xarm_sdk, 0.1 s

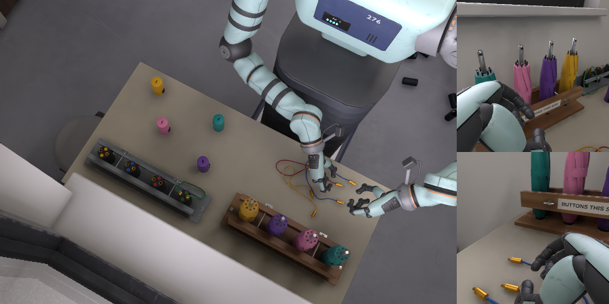R 341 152 26, -8 71 -70, 99 11 0, 8, tips 14 25 90, 14 55 92, 5 36 62. L 400 193 181, -13 -70 -71, -98 17 0, 8, tips 15 -25 90, 15 -54 91, 5 -36 62. Base. Camera 754 12 1312, -26 -12 -96, -48 88 2
right.set_servo_cartesian([341.3, 151.7, 26.1, -179.8, -45.8, 96.4])
right.set_gripper_position(80)
right.move_thumb(14.3, 25.3, 90.4)
right.move_index(14.5, 54.6, 91.9)
right.move_middle(5.1, 36.2, 62.2)
left.set_servo_cartesian([399.7, 192.8, 181.1, 179.8, -45.1, -99.9])
left.set_gripper_position(86)
left.move_thumb(14.7, -24.6, 90.4)
left.move_index(14.6, -54.3, 91.4)
left.move_middle(4.9, -36.4, 61.7)
base.move(0.0, 0.0, 0.0)

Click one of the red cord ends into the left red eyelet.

right.set_servo_cartesian([337.0, 146.5, 26.4, -180.0, -46.0, 96.3])
right.set_gripper_position(78)
right.move_thumb(14.3, 25.4, 90.4)
right.move_index(14.2, 54.4, 92.0)
right.move_middle(5.1, 36.3, 62.4)
left.set_servo_cartesian([400.0, 193.1, 181.0, 179.8, -45.1, -99.9])
left.set_gripper_position(90)
left.move_thumb(14.7, -24.7, 90.4)
left.move_index(14.5, -54.1, 91.2)
left.move_middle(4.8, -36.5, 62.0)
base.move(0.0, 0.1, 0.0)
